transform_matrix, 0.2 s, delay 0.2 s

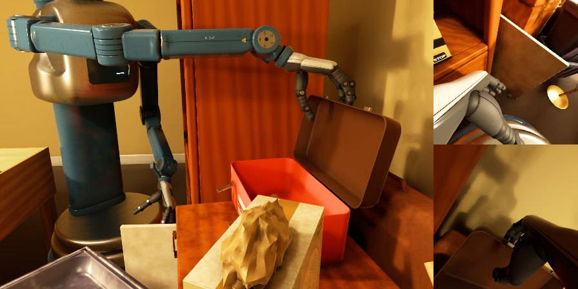R 986 279 896, 28 14 -95, 67 68 30, 79, tips 21 16 177, 30 117 178, 6 117 178, -18 118 173, -39 121 155. L 316 27 354, -18 -73 -66, -89 -16 42, 136, tips 22 15 175, 30 -149 177, 6 -149 178, -18 -150 173, -40 -147 146. Camera 1435 -630 1071, -69 67 -28, 70 71 -3
right matrix: -0.685 0.671 0.285 0.986 0.722 0.677 0.140 0.279 -0.099 0.302 -0.948 0.896; gripper: 0.079; thumb: 0.021 0.016 0.177; index: 0.030 0.117 0.178; middle: 0.006 0.117 0.178; ring: -0.018 0.118 0.173; little: -0.039 0.121 0.155
left matrix: 0.407 -0.895 -0.183 0.316 -0.668 -0.156 -0.727 0.027 0.623 0.418 -0.661 0.354; gripper: 0.136; thumb: 0.022 0.015 0.175; index: 0.030 -0.149 0.177; middle: 0.006 -0.149 0.178; ring: -0.018 -0.150 0.173; little: -0.040 -0.147 0.146

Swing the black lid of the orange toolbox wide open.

right matrix: -0.675 0.647 0.355 1.003 0.732 0.647 0.212 0.301 -0.092 0.403 -0.910 0.872; thumb: 0.021 0.017 0.176; middle: 0.006 0.116 0.178; ring: -0.018 0.117 0.173; little: -0.039 0.120 0.155
left matrix: 0.407 -0.895 -0.183 0.316 -0.669 -0.156 -0.727 0.027 0.622 0.418 -0.662 0.354
